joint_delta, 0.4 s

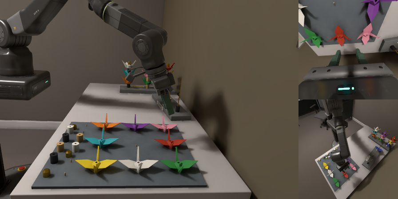R joints 27 67 46 15 48 -38, 731 -357 139, 39 2 -92, -5 100 0, 48. Torso joints 529. Base. Camera 598 -1026 381, 9 95 -31, 99 -7 7

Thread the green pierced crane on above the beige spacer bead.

R574590333507591456500 B500500500
